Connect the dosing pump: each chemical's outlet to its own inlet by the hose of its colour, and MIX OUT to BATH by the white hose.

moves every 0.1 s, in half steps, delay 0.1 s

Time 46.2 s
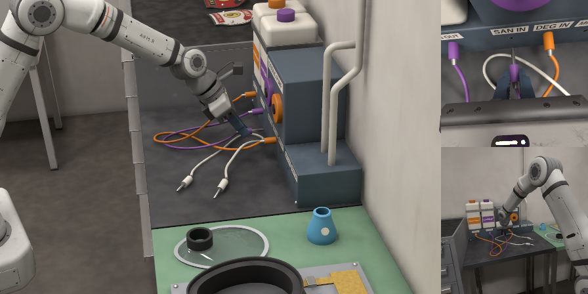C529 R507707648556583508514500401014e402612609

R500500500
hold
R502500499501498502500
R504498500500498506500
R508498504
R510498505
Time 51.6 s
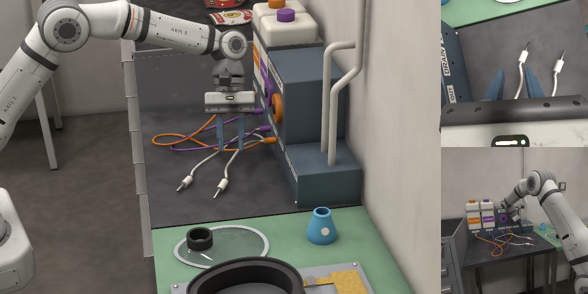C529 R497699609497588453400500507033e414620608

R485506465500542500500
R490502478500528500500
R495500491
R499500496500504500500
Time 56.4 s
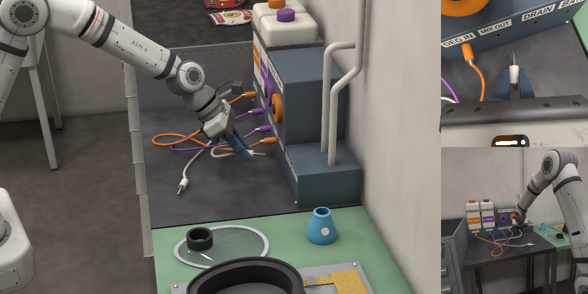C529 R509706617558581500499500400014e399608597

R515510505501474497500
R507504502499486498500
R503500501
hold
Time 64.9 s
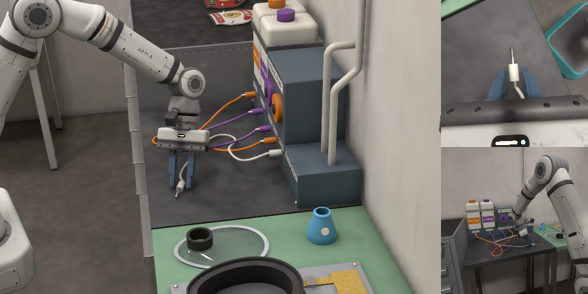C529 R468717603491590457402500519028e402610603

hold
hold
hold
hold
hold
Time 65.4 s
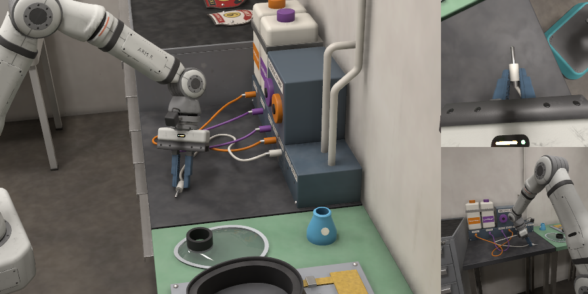C529 R468717603491590457402500519014e402611603

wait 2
R504494499500494500500
R508486497500486500500
R514472493500472500500
R520462490500460500500
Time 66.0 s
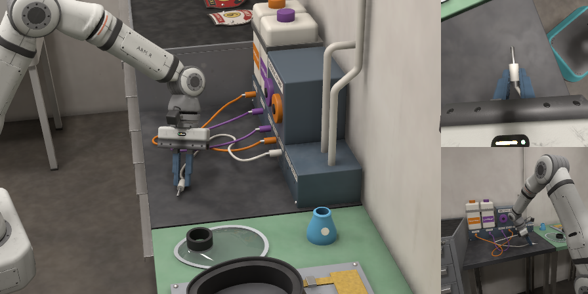C529 R470715603495590457401500510014e401609603

R530458484500448500500
R538460482500442500500
R545470479500438500500
R551480477500438500500
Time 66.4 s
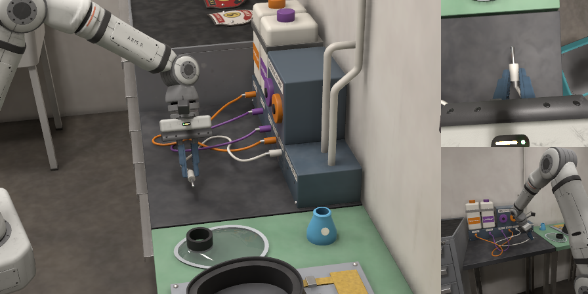C529 R477707600512590458404500472014e395606600

R556490473500438500500
R557494470500436500500
R557496470500436500500
R556496473500436500500
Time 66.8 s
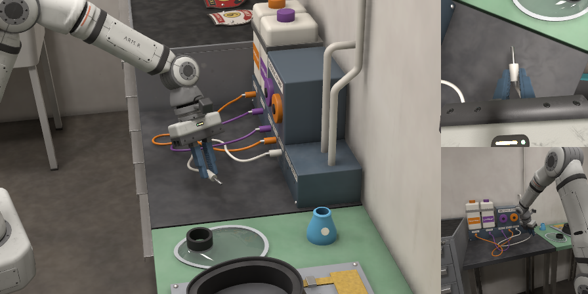C529 R488706594529590467425500434014e394605595

R556498473502438499500
R556496473502438499500
R557496470502438499500
R558496472499436498500
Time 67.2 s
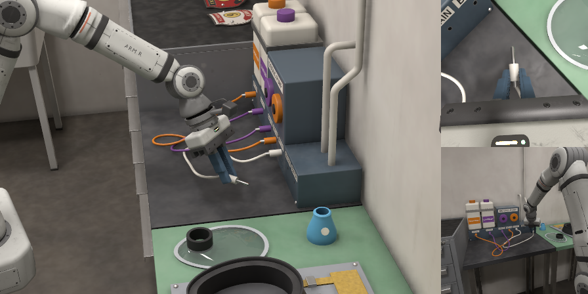C529 R500705589540590482459500409014e397606590

R557500475499438498500
R554504480500440500500
R548508486500446500500
R541508491500454500500
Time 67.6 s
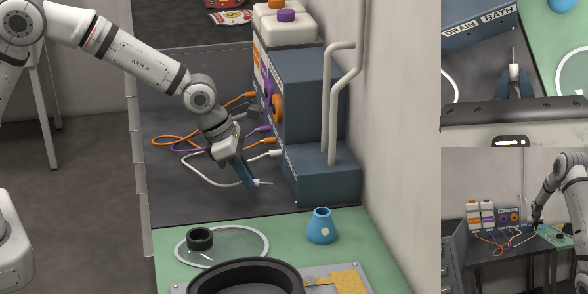C529 R510705585544590497494500400014e401608586

R528506496499468498500
R518506497500478500500
R508504499
hold
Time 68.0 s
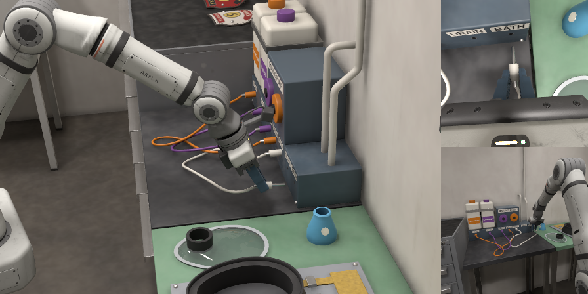C529 R515707584544589506514500401014e406611583

hold
hold
hold
R504498500499498498500
R506498500
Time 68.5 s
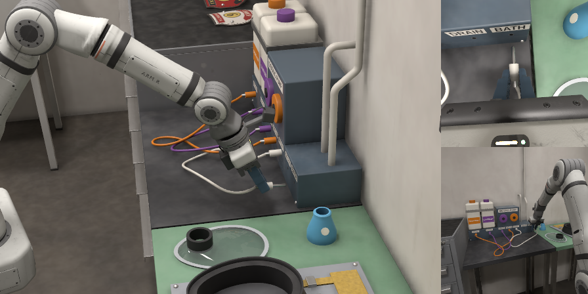C529 R515707584544589507515500401014e407612583

R511498500
R513498501
R513500501
R513500501
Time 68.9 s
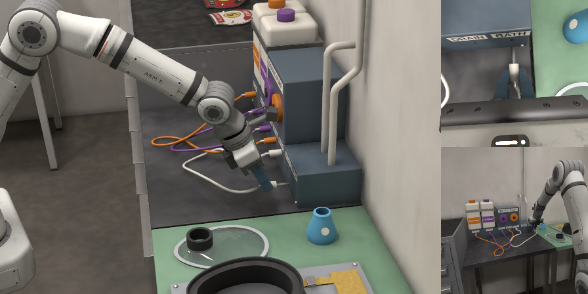C529 R518706585545589507515500401014e409613583

R513500501
R513500501
R518500502
R522498502
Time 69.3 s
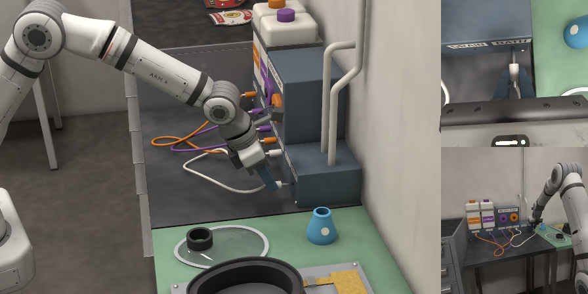C529 R520707585544589507515500401014e410614583

R531500503
R527502503
R529500504501500497500
R536502504
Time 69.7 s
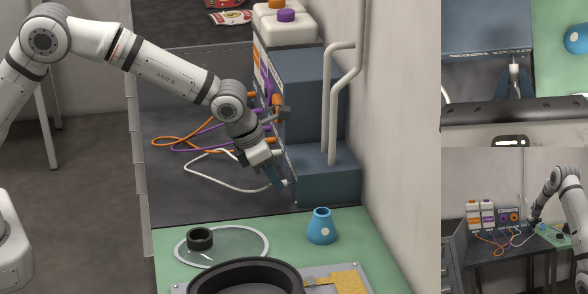C529 R524706586544590507515500401014e414617583

R534500505500500494500
R543502506
R545502507501500491500
R538502505
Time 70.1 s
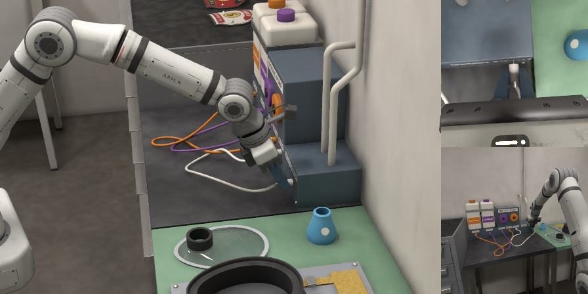C529 R527706586544590507515500401014e416618584

R531502503
R529502504
R520502503
R511500500500498494500
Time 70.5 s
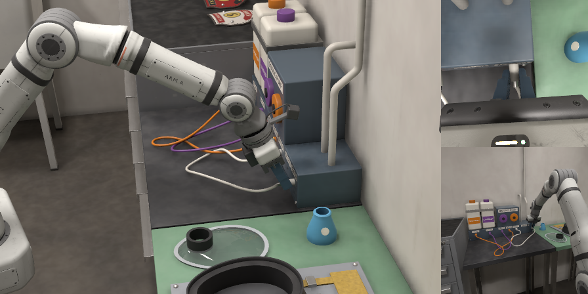C529 R527706586544590507515500401014e417619584

R504500500500498496500
R500500500499498498500
R497500499
hold
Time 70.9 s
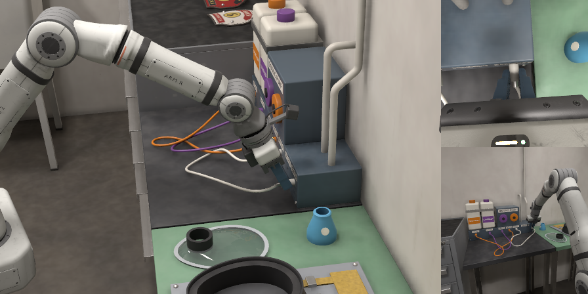C529 R527706586544589507515500401014e416618584

hold
R498500501500500500514
R500500500
hold
hold
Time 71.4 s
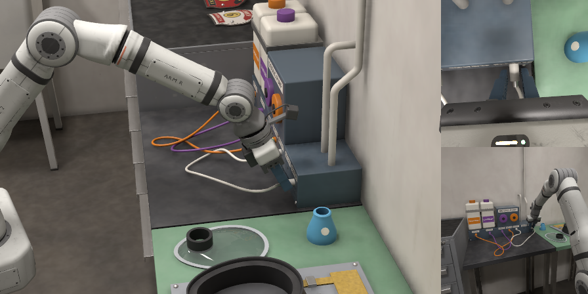C529 R527707586544589507515500401028e416618584

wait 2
R499498498
R496492500
R491484499
R479468501
R470454505501500497540
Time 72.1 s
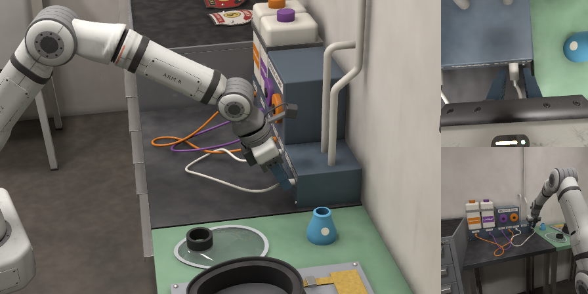C529 R526705586544589507515500401028e413616584

R454440515500500496540
R441434524500500496540
R428432537500500496537
R420432544500500496500
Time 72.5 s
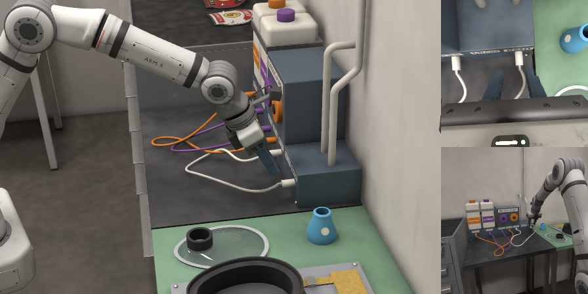C529 R516693589547588507515500401046e400607585

R418432550500500496500
R418432550500500496500
R418432550502500495500
R418434550500500496500
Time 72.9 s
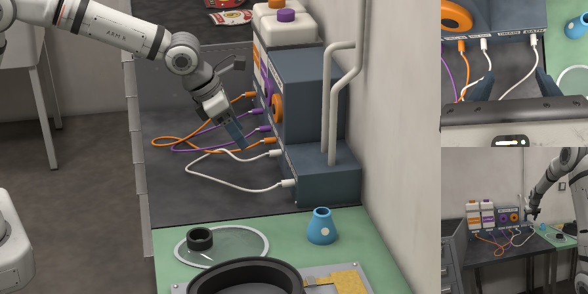C529 R500679598550586508515500401070e380599588

R425440545500500496500
R437448538500500496500
R455462527
R470476517
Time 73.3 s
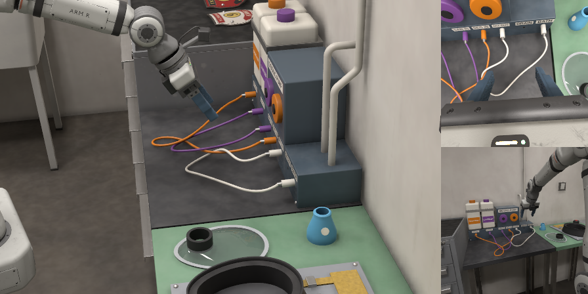C529 R486668607553584508515500401070e364596588

R486490507500500500500
hold
hold
hold
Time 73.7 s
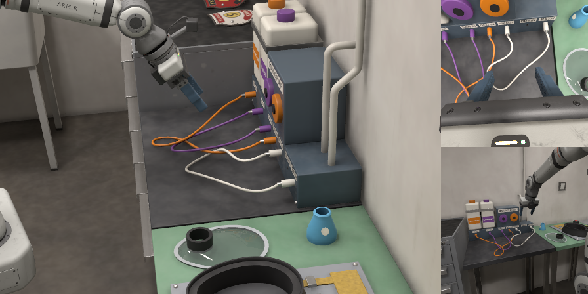C529 R483666608554584508515500401070e362595588

hold
hold
hold
hold
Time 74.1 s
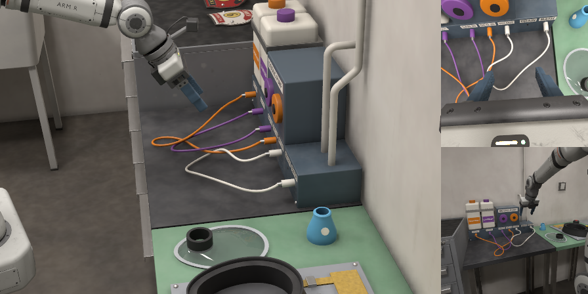C529 R483666608553584508515500401070e362595588

hold
hold
hold
hold
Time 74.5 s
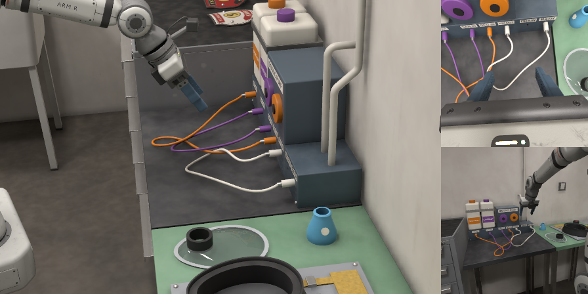C529 R483666608553584508515500401070e362595588

done
